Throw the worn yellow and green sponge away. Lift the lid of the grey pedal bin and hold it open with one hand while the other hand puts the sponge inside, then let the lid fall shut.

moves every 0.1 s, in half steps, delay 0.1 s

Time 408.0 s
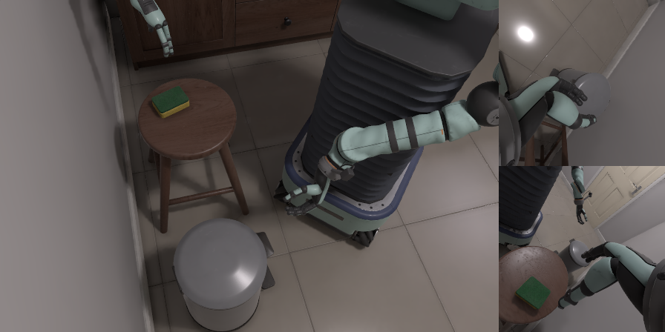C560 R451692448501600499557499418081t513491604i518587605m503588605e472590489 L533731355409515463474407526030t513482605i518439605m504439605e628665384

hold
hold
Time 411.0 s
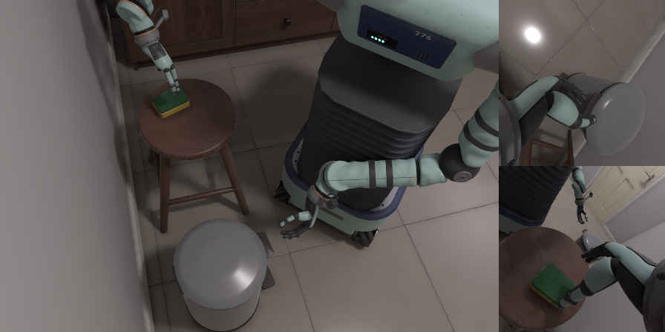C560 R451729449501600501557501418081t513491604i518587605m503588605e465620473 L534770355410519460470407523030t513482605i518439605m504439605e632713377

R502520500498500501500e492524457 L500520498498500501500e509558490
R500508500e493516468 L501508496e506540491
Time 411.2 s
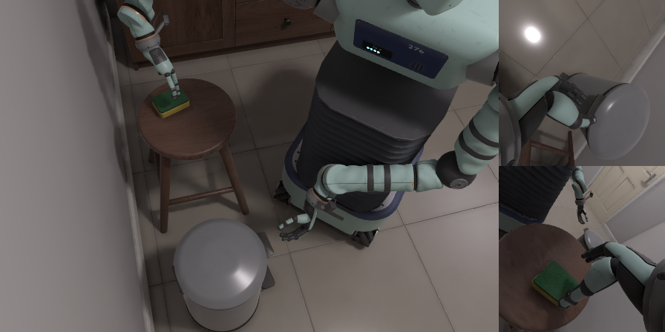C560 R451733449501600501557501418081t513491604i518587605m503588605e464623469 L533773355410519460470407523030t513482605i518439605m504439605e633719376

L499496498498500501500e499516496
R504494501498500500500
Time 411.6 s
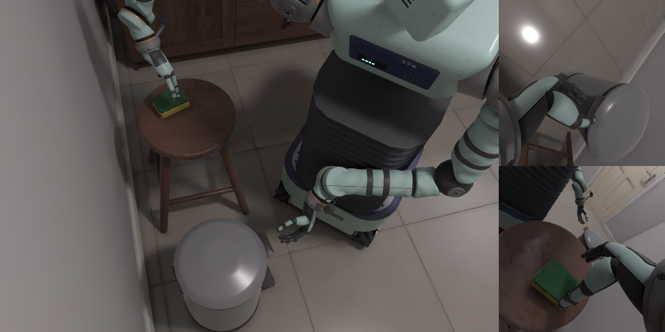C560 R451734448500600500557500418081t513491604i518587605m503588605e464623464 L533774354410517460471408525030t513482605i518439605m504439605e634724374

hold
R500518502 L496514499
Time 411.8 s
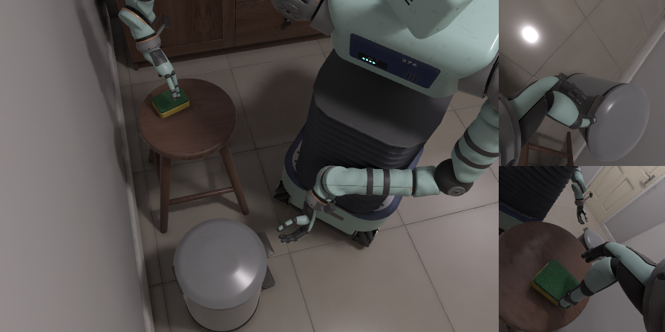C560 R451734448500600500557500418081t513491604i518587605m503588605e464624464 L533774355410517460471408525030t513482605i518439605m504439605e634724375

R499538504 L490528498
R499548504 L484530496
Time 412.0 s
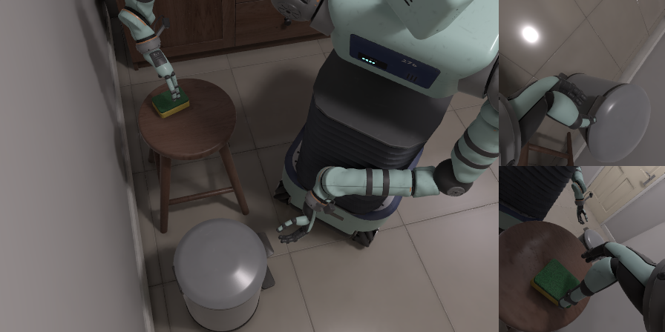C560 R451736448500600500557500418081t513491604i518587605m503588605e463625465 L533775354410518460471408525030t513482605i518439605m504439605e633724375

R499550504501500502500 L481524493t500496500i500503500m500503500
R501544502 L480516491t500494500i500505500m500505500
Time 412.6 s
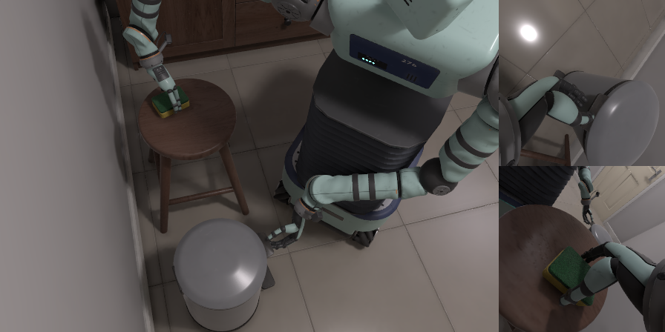C560 R450751449500600500557500418075t513496605i518584606m503584605e462640471 L526782352410517460471408525019t513476605i518445605m504445605e623723374

Rt500508499i500491499m500489500 Lt500495500i500505500m500506500
Ri500496500m500495500 Lt500500499i500505500m500506500
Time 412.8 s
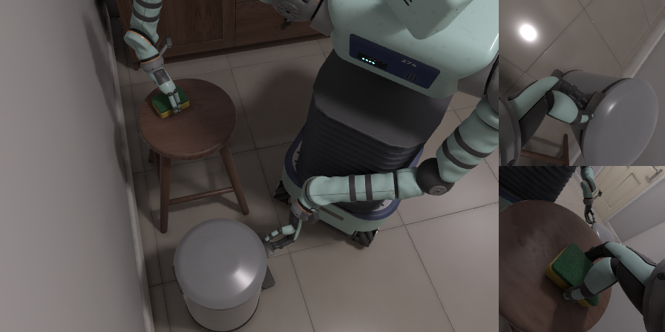C560 R450753449500600500557500418061t513503605i518577605m503577605e462642472 L524782351410517460471408525013t513474605i518448605m504448606e622723374

Rt500505500i500495500m500495500 Lt500501500i500505500m500506500
Ri500498500m500499500 Li500506500m500506500
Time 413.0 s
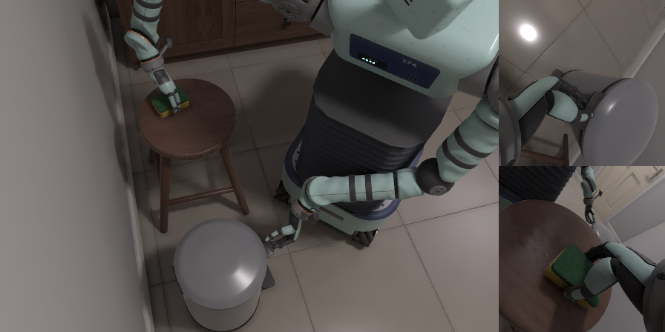C560 R450753449500600500557501418056t513505604i518574605m503573605e462642472 L524782351410517460471407525009t513473605i518451606m504452606e622723374

Rt500506500i500496500m500498500 Li500506500
R502492500500502500500 L500494500t500496499i500502499m500501499
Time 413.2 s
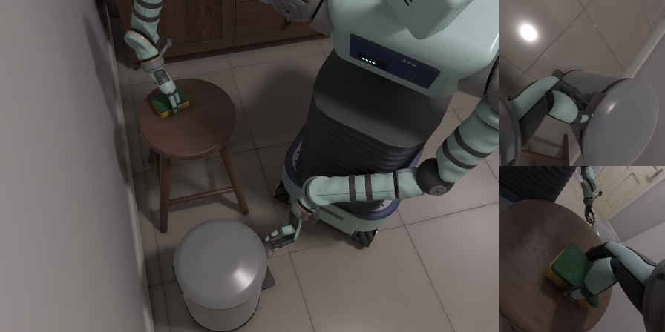C560 R450753449500600500557501418055t513506604i518573605m503573605e462642472 L524782351410518460471408525006t513474605i518455606m504456606e622723374

R502468499t500506500 L498476500502500499500t500494498i500502498
R506444491498504500500t500506500 L497454497503500495500t500493499i500503498m500501499
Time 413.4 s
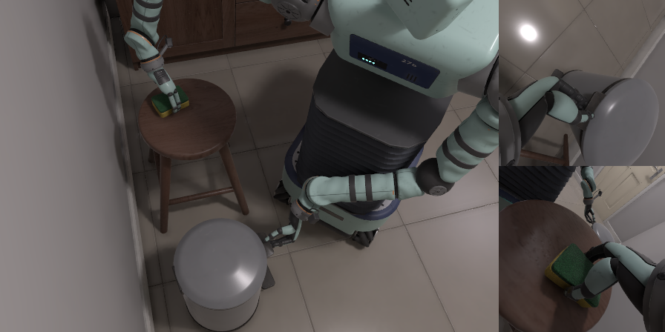C560 R450753449500600500556500417054t513507604i518573605m503573605e462642472 L524782351410518460471408525005t513474605i518455606m504457605e622723374

R519438465496510499500i500497500 L493428496505500489500i500505498m500502500e500496475
R533446438495512497500m500497499 L487410493506500485500e490492467
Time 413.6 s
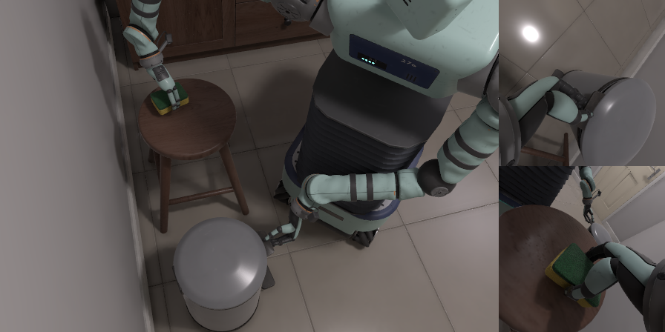C560 R451747448500600500555500416053t513507604i518572605m503573605e462636470 L524777351410520460469408523003t513471604i518454606m504457605e623723373

R542468418495510497500 L478404491506500483500e473488465
R545488408496510499500t500505500m500497500 L470402487508500483500i499505498e456484463
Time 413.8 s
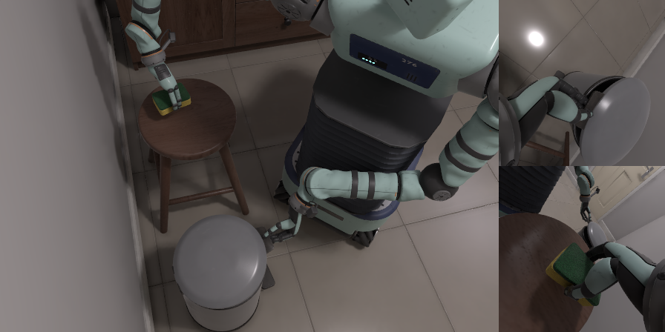C560 R454741441501600498551498414052t513508604i518572605m503573605e463629467 L523768350412526461464409521002t513471605i518454606m504458605e623722369

R546496404496512499500i500496500 L463402483508500483500t501495498m500501499e440476457
R548496404495510497500 L456402479506500483500e424466455
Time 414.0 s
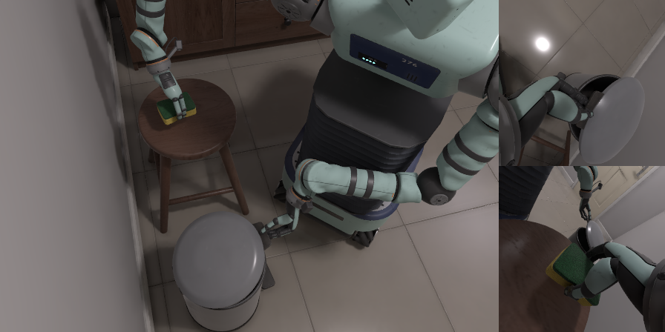C560 R459740431501600497548497412052t513508604i518572605m503572605e463628466 L520759349414533462458411518002t513471605i518455606m504458605e619721366

R550496405495510497500t500505500 L448406477506500483500e414456455
R547496406494510499500 L443412474508500483500e407446457
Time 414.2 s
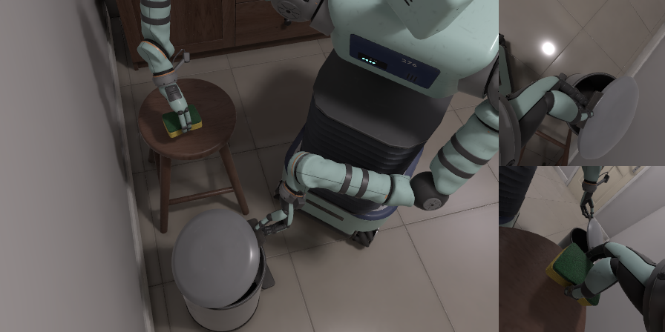C560 R464740420502600496544495410051t513508604i518571605m503572605e462630466 L515748347416540463452414516002t513471605i518455606m504459605e611718361

R544494410494510499500 L435418470508500483500e404434463
R540494417496510499500 L431424469506500483500e400420462
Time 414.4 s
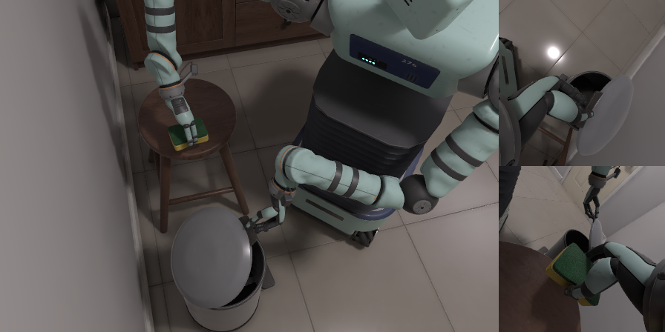C560 R470741407502600493540493408051t513508604i518571605m503572605e461637467 L507738344419548465445417513002t513472604i518455606m504459604e596708354

R539496425496510499500 L427432468506500483500e401402458
R538498429496508499500 L428440466508500483500e407392467
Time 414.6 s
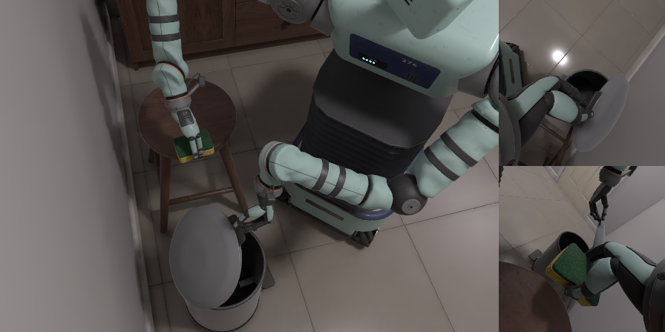C560 R473740400502600493537492407051t513508604i518571605m503572605e461639467 L502732341422553466441420511003t514472605i518455606m504459604e591704352

R538500427496508499500 L437452471507500487500e423408494
R540502419494510499500 L454464477504500491500t499493499e442436517
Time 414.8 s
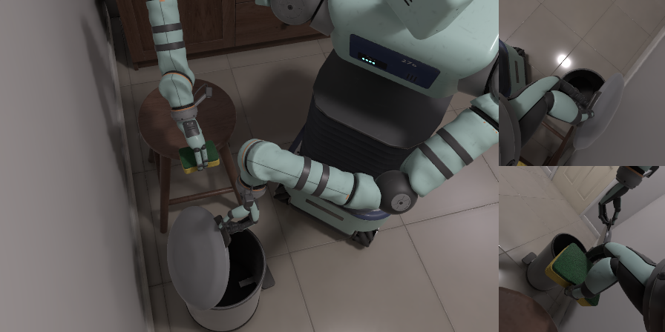C560 R477741392502600491534491406051t513508604i518571605m503572605e459643463 L494726338426559468436424509003t514473605i518455606m504459604e581692348

R544502410494510499500 L476480488e467468517
R547506406496510499500 L495490497500500500500e490492508
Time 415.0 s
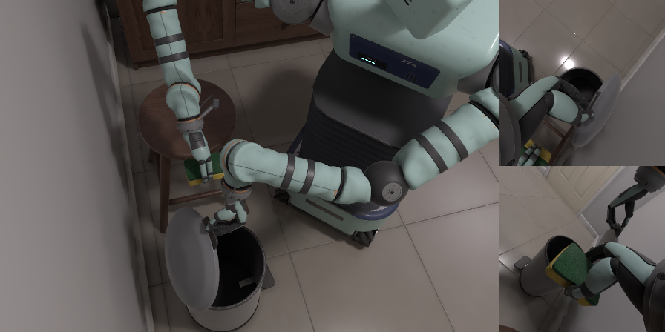C560 R481742383503599489530489405051t513508604i518571605m503572605e457647458 L488722335429563469432427507004t514473605i518455606m503458604e575684349

R547512406496510499500t500505500
R545520408496510499500 L504496501
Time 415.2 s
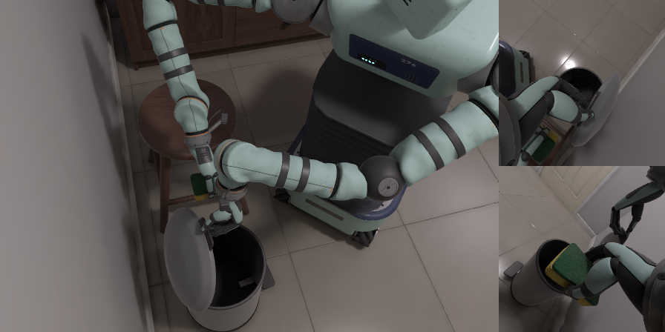C560 R486743373503599488527488404051t513508604i518571605m503572605e456652450 L487722335429563469432427507004t513473605i518455606m503458605e573683350

R544532412496510499500
R543542416494508499500
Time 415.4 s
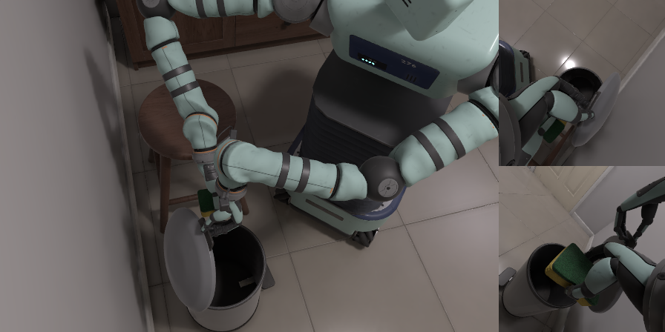C560 R492746360503599487522486404051t512508604i518571605m503572605e457664438 L487722335429563469432427507004t513473605i518455606m503458605e573683350

R540552421494508499500 Lt498493498i500504499
R536558428496508499500
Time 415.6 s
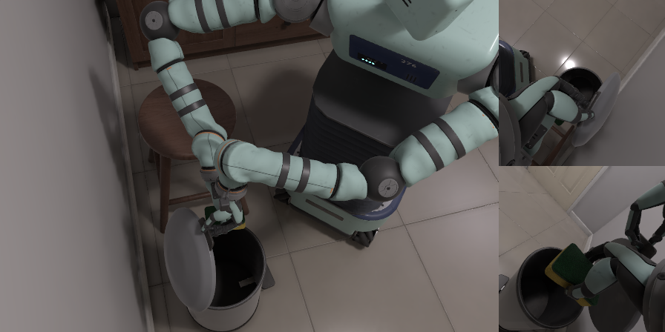C560 R495750353503599485520485403050t512508604i518571605m503572605e458668434 L487722335429563469432427507004t513473605i518455606m503458605e573683350

R529552441498506500500 Li500504499m500501500
R520540458498504501500
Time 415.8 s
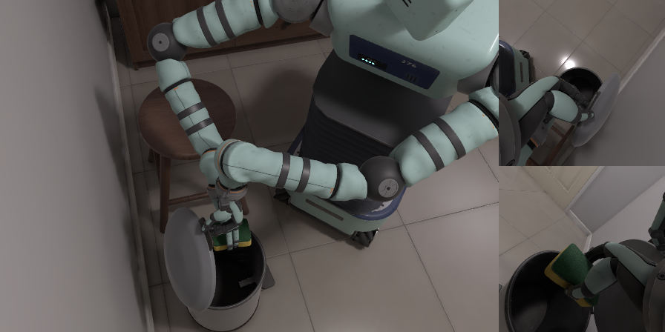C560 R499757345503599484517484403050t512509604i518571605m503572605e462677428 L487722335429563469432427507004t513473605i518454606m503458605e573683350

R511520478498504501500
Lt499492498
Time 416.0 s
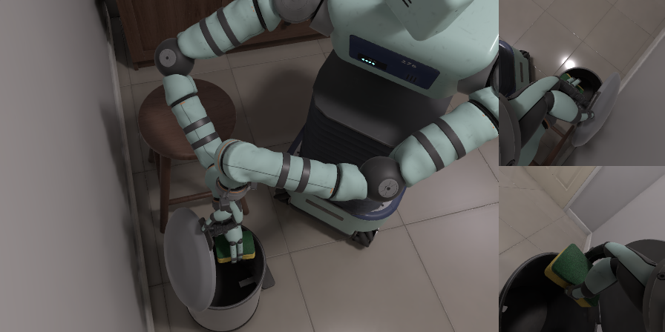C560 R501762339503599484516483403050t512509604i518571605m503572605e465682423 L487722335429563469432427507004t513473605i518454606m503458605e573683350

hold
Lt499492497
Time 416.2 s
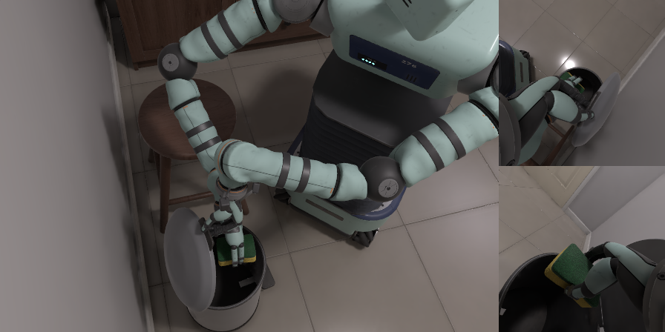C560 R502763339503599483515483403050t512509604i518571605m503572605e466684423 L487722335429563469432427507004t513473605i518454606m503458605e573683350

hold
hold
R502522500
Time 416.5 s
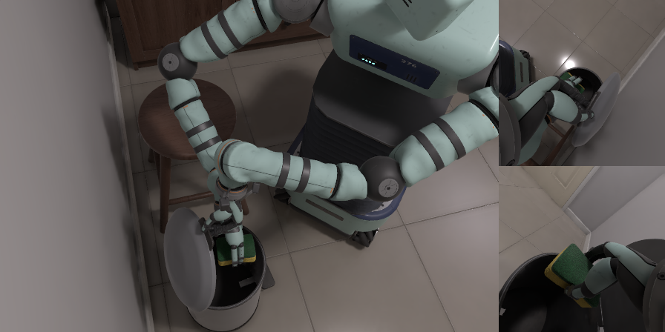C560 R502763339503599483515483403050t512509604i518571605m503572605e466684423 L487722335429563469432427507004t513473605i518454606m503458605e573683350

R502548500
R502566500
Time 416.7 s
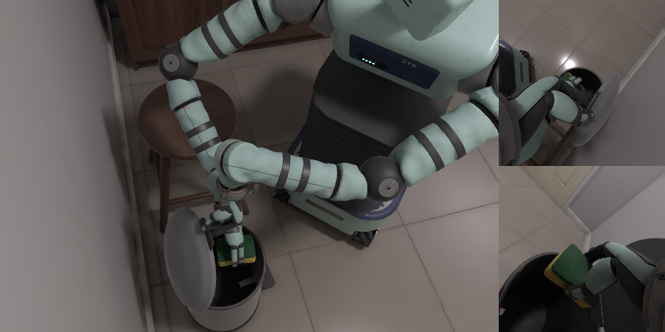C560 R502767339503599483515483403050t512509604i518571605m503572605e468688423 L487722335429563469432427507004t513473605i518454606m503458605e573683350

R500578500
R500584502
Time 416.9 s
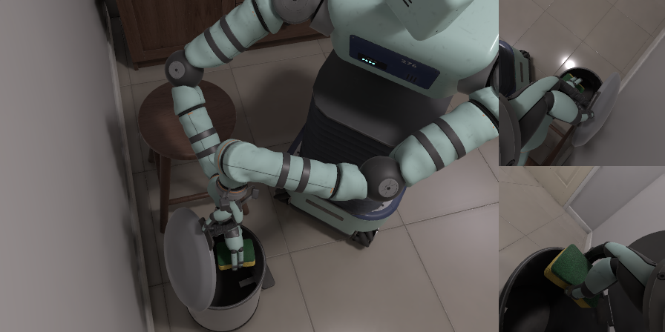C560 R502773339503599483515483403050t512509604i518571605m503572605e470691423 L487722335429563469432427507004t513473605i518454606m503458605e573683350

R502580500
R502568500t500501501i500501501m500501500
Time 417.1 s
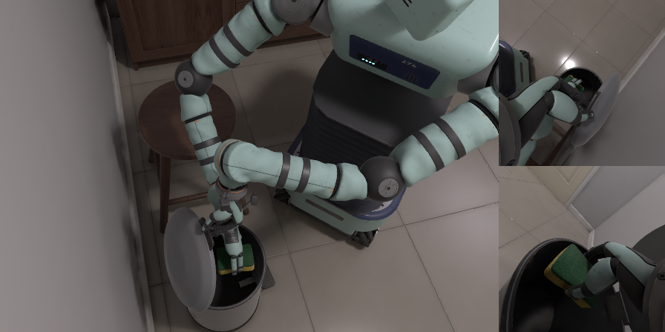C560 R502782339503599483515483403050t512509604i518571605m503572605e476697422 L487722335429563469432427507004t513473605i518454606m503458605e573683350

R501550502t500493501i500507501m500507500
R501526502t500488500i500510500m500510500
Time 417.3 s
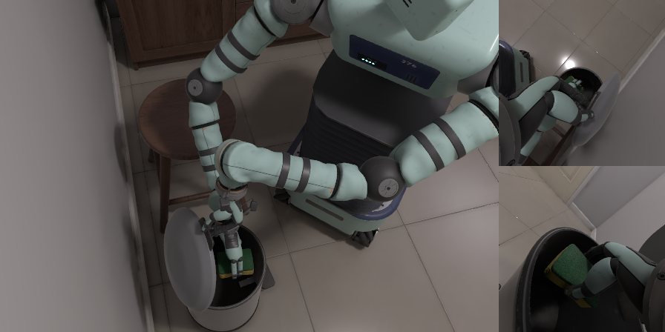C560 R502792338503599483515483403054t512507605i518573606m503573606e483704421 L487722335429563469432427507004t513473605i518454606m503458605e573683350

Rt500489499i500509499m500509499
hold
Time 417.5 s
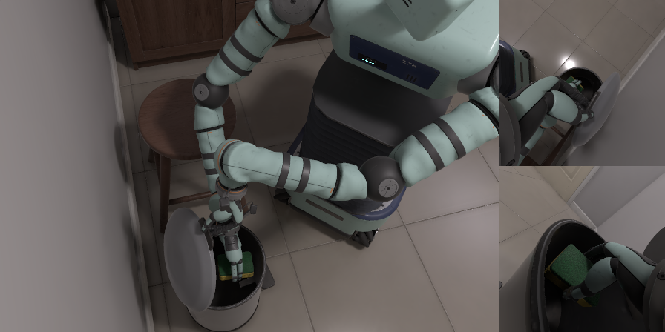C560 R502794339503599483515483403064t512501605i518578606m503578606e484705421 L487722335429563469432427507004t513473605i518454606m503458605e573683350

Rt500497500i500502500m500502500
R502496500500498500500
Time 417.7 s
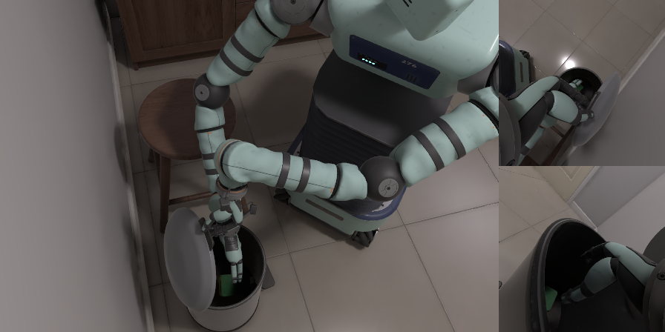C560 R502794339503599483515483403076t512495604i518583605m503583605e485705421 L487722335429563469432427507004t513473605i518454606m503458605e573683350

Rt500501500
hold
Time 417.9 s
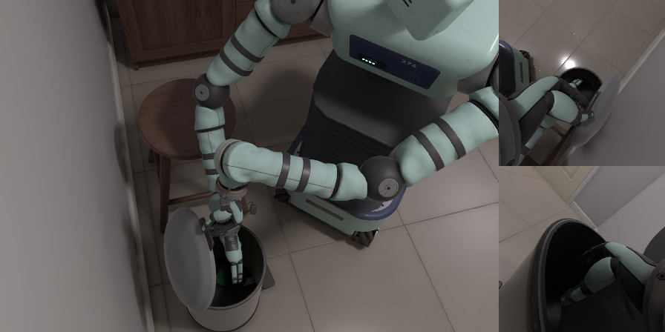C560 R502794339503599483516483403077t512494605i518584606m503584605e485705421 L487722335429563469432427507004t513473605i518454606m503458605e573683350

hold
R502468500t500501500m500499500
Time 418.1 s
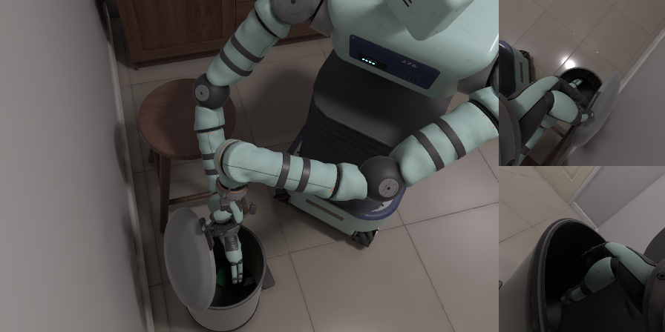C560 R502794339503599483516483403075t512496605i518583606m503583605e484705421 L487722335429563469432427507004t513473605i518454606m503458605e573683350

R502438500t500506500i500494500m500493500
R500414502498500500500t500512500i500489500m500488500
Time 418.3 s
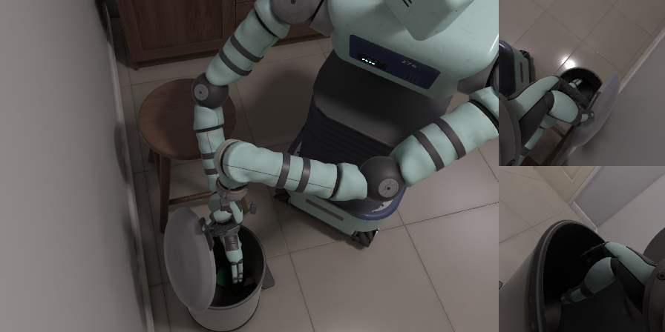C560 R502792338503598483516483403075t512496605i518583606m503583605e483704421 L487722335429563469432427507004t513473605i518454606m503458605e573683350

R501400504t500511500m500488500e440434500
R501394506t500504500i500492500m500495500e443424497
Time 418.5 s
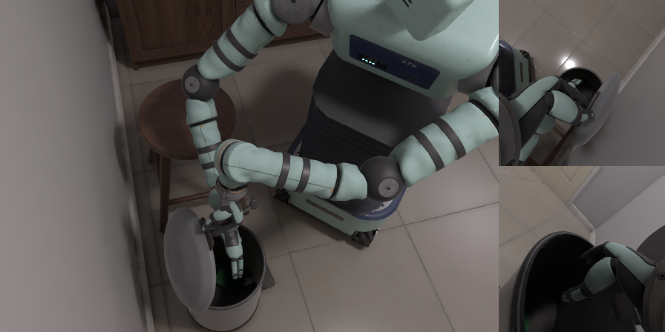C560 R502783339503598482516482403063t512502605i518577606m503577605e477698423 L487722335429563469432427507004t513473605i518454606m503458605e573683350

R499396512t500494500i500505500m500506500e450426504
R498404533t500488500i500512500m500512500e455434524
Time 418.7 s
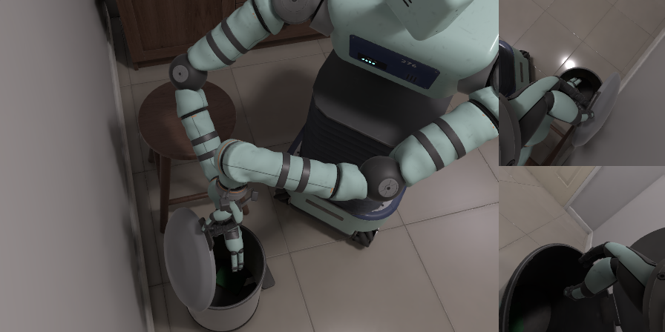C560 R502772339503598482516482403052t512507605i518572606m503571605e470690423 L487722335429563469432427507004t513473605i518454606m503458605e573683350

R496414552
R492430574
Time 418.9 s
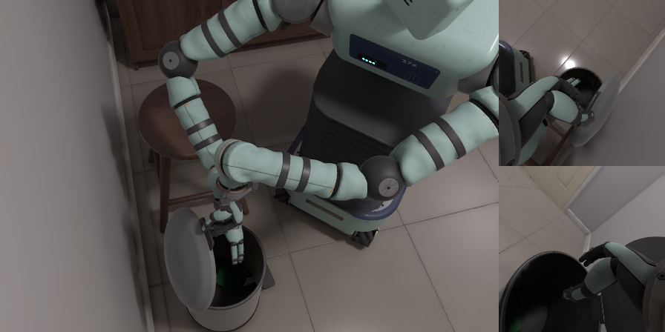C560 R501762342503598482516482403065t512500605i518578606m503578606e465682426 L487722335429563469432427507004t513473605i518454606m503458605e573683350

R491450590 L506498501
R491464597m500501500 L527506508497500505500e525524483
